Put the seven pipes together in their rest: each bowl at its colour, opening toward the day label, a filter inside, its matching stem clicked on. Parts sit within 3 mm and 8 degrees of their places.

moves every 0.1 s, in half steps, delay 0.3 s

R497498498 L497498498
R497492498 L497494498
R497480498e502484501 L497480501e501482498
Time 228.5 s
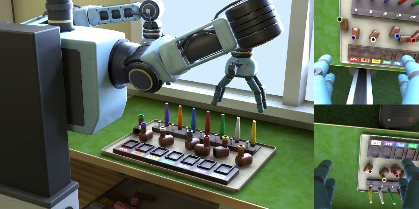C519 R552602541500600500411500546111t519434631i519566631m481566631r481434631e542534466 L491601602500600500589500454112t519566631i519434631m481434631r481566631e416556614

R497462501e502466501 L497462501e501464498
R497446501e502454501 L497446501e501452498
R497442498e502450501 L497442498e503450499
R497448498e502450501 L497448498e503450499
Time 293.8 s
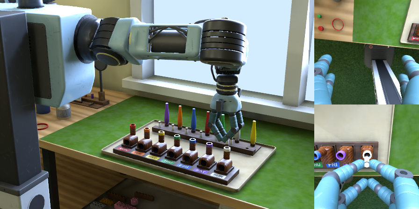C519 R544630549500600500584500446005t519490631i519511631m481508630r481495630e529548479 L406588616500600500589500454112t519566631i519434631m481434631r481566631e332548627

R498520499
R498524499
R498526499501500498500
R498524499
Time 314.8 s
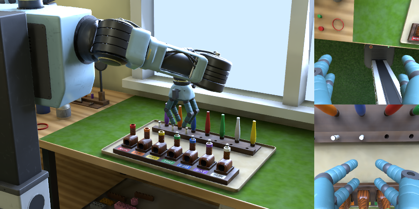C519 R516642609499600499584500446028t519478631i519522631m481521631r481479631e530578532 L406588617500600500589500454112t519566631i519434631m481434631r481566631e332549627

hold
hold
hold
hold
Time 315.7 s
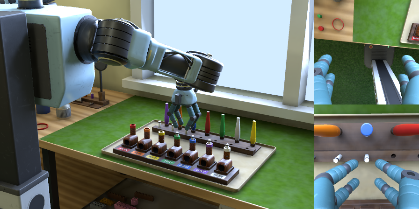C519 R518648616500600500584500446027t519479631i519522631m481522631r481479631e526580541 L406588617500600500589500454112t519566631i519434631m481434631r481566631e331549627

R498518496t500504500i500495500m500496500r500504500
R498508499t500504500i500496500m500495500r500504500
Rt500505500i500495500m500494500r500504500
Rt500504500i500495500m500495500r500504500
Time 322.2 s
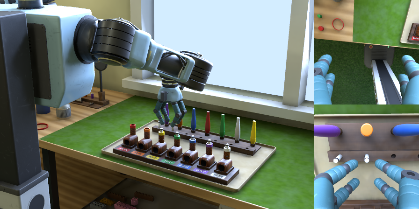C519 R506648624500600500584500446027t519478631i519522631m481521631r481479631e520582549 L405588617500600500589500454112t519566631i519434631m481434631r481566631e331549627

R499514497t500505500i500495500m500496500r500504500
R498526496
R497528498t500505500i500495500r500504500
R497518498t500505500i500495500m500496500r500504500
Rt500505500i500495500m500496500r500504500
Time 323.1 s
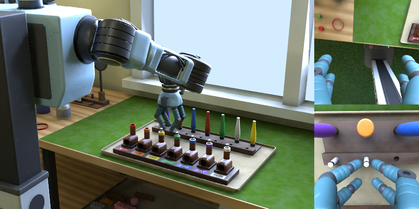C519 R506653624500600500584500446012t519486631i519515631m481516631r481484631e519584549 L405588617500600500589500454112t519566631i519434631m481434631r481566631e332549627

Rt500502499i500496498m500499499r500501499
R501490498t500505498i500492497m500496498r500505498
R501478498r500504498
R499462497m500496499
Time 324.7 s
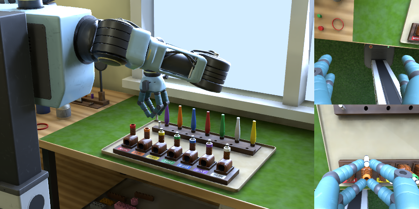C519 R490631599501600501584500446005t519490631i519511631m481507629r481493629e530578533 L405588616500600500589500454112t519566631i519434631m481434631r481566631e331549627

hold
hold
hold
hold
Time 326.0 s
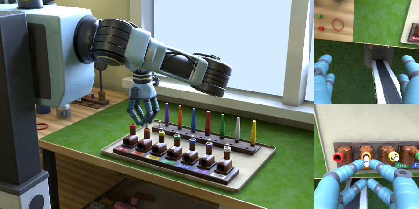C519 R483633589501600498584498446005t519490631i519511631m481507629r481493629e530580529 L405588617500600500589500454112t519566631i519434631m481434631r481566631e332549627

hold
R499502497
hold
hold
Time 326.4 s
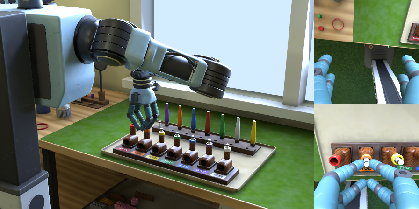C519 R483638588501600498584498446005t519490631i519511631m481507629r481493629e530582529 L406588617500600500589500454112t519566631i519434631m481434631r481566631e332549627

R501498498t500504499i500495498
R500494500t500501500i500498500
R502484504t500499500i500501500m500501500r500499500
R506476513t500497500i500503500m500504500r500496500
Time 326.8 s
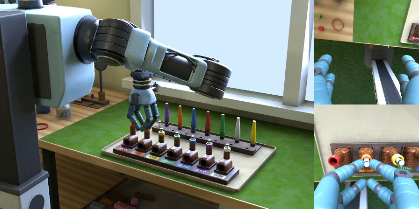C519 R483638588501600498584498446005t519490631i519511631m481507629r481493629e530582529 L405588616500600500589500454112t519566631i519434631m481434631r481566631e332549627

R515468543t500495499i500505499m500506500r500494500
R524468576t500489499i500510499m500511501r500489501
R527486609502500501500t500491500i500508500m500510502r500490502
R526508627m500508502r500492502
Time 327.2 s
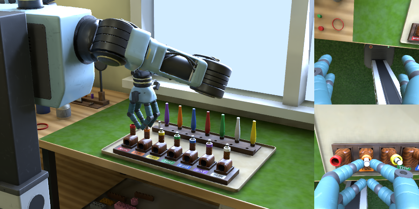C519 R484636589501600499584498446008t519488631i519513632m481508629r481492629e530581529 L406588616500600500589500454112t519566631i519434631m481434631r481566631e332549627

R524536631m500505501r500495501
R523556625504500501500i500501500
R524562609
R524560590
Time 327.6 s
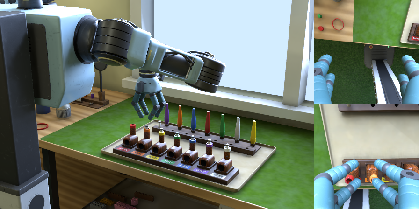C519 R488634606500600498584499446026t519479631i519521631m481519631r481481631e526580541 L406588617500600500589500454112t519566631i519434631m481434631r481566631e332549627

R520546564
R514532540
R508518520
hold
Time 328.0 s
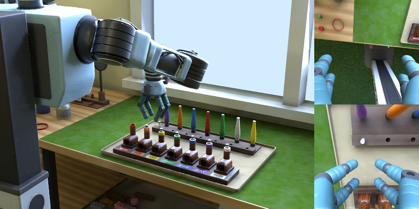C519 R492642624499600498584500446027t519478631i519521631m481521631r481479631e516582554 L405588617500600500589500454112t519566631i519434631m481434631r481566631e332549627

hold
hold
hold
hold
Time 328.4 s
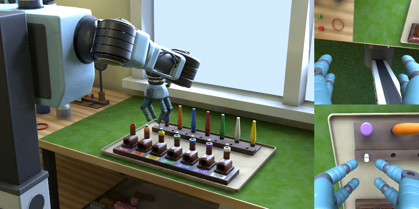C519 R494648632500600499584500446027t519478631i519522631m481521631r481479631e512582558 L405588617500600500589500454112t519566631i519434631m481434631r481566631e331549627

hold
R499514497t500505500i500495500m500495500r500504500
R499528497
R499528497t500505500i500495500m500495500r500504500
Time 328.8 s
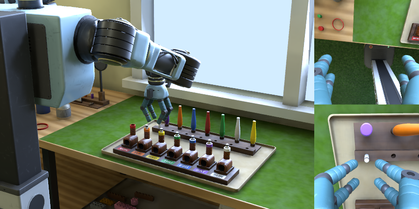C519 R494648632500600500584500446027t519478631i519522631m481521631r481479631e512582558 L405588617500600500589500454112t519566631i519434631m481434631r481566631e331549627

R499518497t500505500i500495500m500495500r500504500
Rt500505500i500495500m500495500r500504500
Rt500505500i500495500m500495500r500504500
Rt500505500i500495500m500495500r500504500
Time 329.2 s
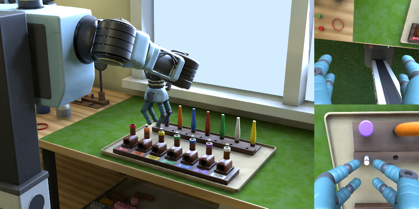C519 R494652632500600500584500446018t519483631i519517631m481517631r481482631e511584558 L405588617500600500589500454112t519566631i519434631m481434631r481566631e331549627

Ri500496500r500504500
Rt500501500i500499500m500499500r500502500
Rt500503498i500494497m500496498r500504498
R499490497t500504498i500493497m500495498r500505498
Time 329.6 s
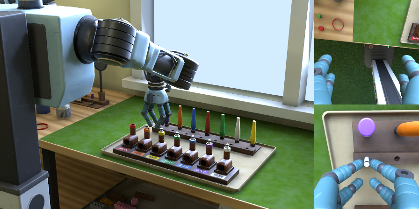C519 R494653632500600500584500446009t519488631i519513631m481512631r481486631e511584558 L405588617500600500589500454112t519566631i519434631m481434631r481566631e331549627

R499478497t500505498i500492497m500494498r500505498
R499462497
R497450493
R488440478
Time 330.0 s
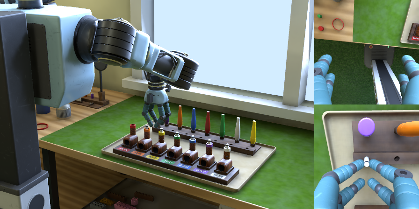C519 R494653632500600500584500446005t519489631i519511631m481509630r481489630e511584558 L405588617500600500589500454112t519566631i519434631m481434631r481566631e331549627

R474438456
R455438427
R440440403
R429444386
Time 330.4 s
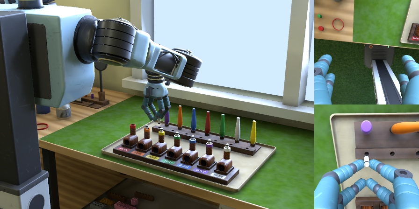C519 R494646631500600500584500446005t519490631i519511631m481506629r481492629e514581557 L405588617500600500589500454112t519566631i519434631m481434631r481566631e331549627

R425452381
R429468389
R437484403
R453496426
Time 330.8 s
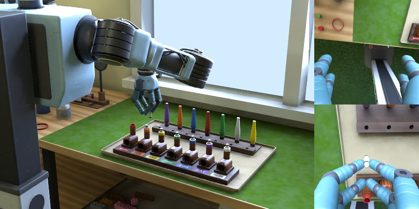C519 R484634616501600501584500446005t519490631i519511631m481506629r481492629e521580549 L405588617500600500589500454112t519566631i519434631m481434631r481566631e331549627

R466500449
R483502472
hold
hold
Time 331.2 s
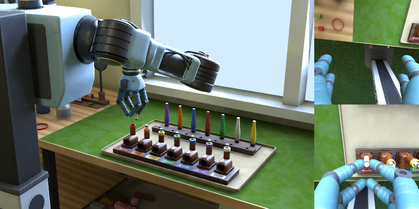C519 R473630599501600501584500446005t519490631i519511631m481506629r481492629e524581542 L405588616500600500589500454112t519566631i519434631m481434631r481566631e332549627

hold
hold
R498504499
R500510500498500499500
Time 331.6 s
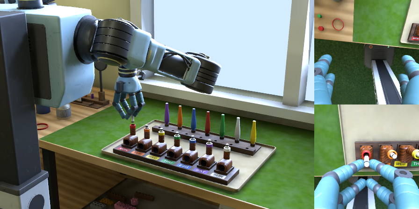C519 R471630596500600500584500446005t519490631i519511631m481506629r481492629e524582542 L405588617500600500589500454112t519566631i519434631m481434631r481566631e332549627

R500516500
R501522498
R499524497
R499526497
R499524497
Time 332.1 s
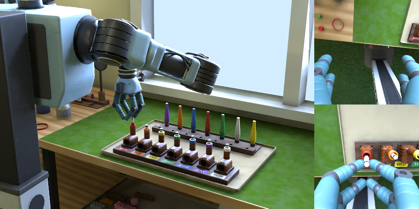C519 R471631596500600499584499446005t519490631i519511631m481506629r481492629e524582542 L405588617500600500589500454112t519566631i519434631m481434631r481566631e332549627

R499522497
R501514498
hold
hold
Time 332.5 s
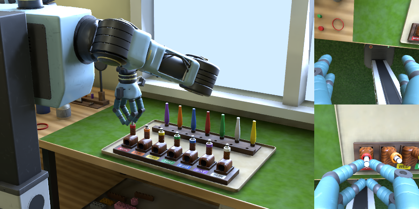C519 R471636596501600499584499446005t519490631i519511631m481506629r481492629e524584541 L405588617500600500589500454112t519566631i519434631m481434631r481566631e332549627

hold
Rt500503499i500494498
R498496499t500501500i500498500m500499500r500501500
R502488501t500499500i500501500m500501500r500499500
R504482508t500497500i500503500m500503500r500497500
R519478529t500495500i500505500m500506500r500494500
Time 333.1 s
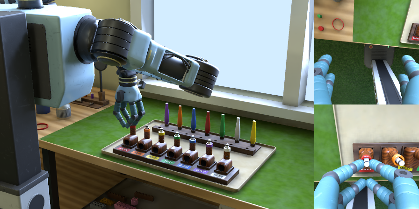C519 R471638596501600499584499446005t519490631i519511631m481506629r481492629e523585541 L405588617500600500589500454112t519566631i519434631m481434631r481566631e332549627

R535478552t500483500i500517499m500519501r500482501
R553480580t500485500i500515499m500519501
R567482599i500511500r500487501
R573486611
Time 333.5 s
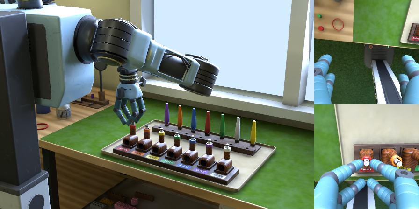C519 R472636598501600499584499446010t519487631i519514631m481508630r481489629e523583542 L405588616500600500589500454112t519566631i519434631m481434631r481566631e332549627

R577490613m500504500
R577494613504500501500i500501500r500498500
R573498611
R565502598
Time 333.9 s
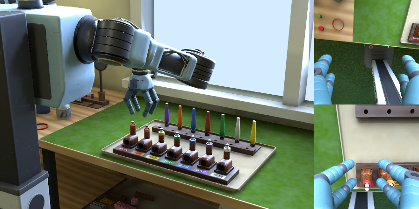C519 R483633614500600498584499446039t519472631i519527631m481526631r481474631e521580549 L405588617500600500589500454112t519566631i519434631m481434631r481566631e332549627

R556504582
R540504560
R527502539
R514502519
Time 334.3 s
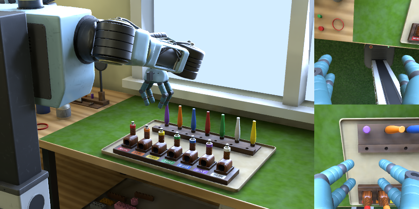C519 R494633632499600499584500446040t519472631i519528631m481528631r481472631e514576560 L405588617500600500589500454112t519566631i519434631m481434631r481566631e332549627

hold
hold
hold
hold
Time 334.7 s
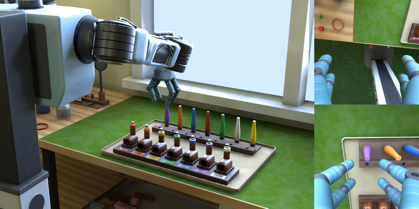C519 R501633642499600499584500446040t519472631i519528631m481528631r481472631e507573566 L405588617500600500589500454112t519566631i519434631m481434631r481566631e331549627

hold
hold
R501498496
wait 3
R501522496t500512500i500488500m500489500r500511500
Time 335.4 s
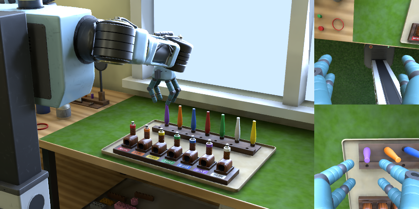C519 R501634643500600500584500446040t519472631i519528631m481528631r481472631e507573566 L405588617500600500589500454112t519566631i519434631m481434631r481566631e331549627

R499546494
R499556494t500512500i500487500m500489500r500511500
R499550497t500505500i500494500m500490500r500511500
R499532497t500505500i500494500m500496500r500504500
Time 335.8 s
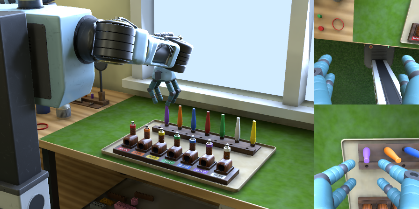C519 R501636643500600500584500446030t519477631i519524631m481524631r481476631e507573566 L405588617500600500589500454112t519566631i519434631m481434631r481566631e331549627

R499516497t500504500i500495500m500496500r500504500
Rt500502499i500496498m500498499r500502499
Rt500505498i500492497m500492498r500508498
Rt500508496i500487494m500488495r500512495
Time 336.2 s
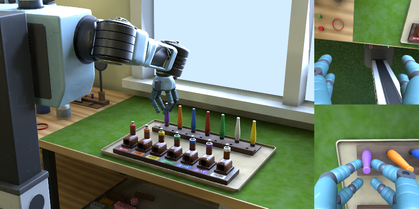C519 R501644643500600500584500446011t519486631i519514631m481514631r481486631e505576567 L405588617500600500589500454112t519566631i519434631m481434631r481566631e331549627

Rt500508497i500488495
Rm500493497r500507497
hold
hold
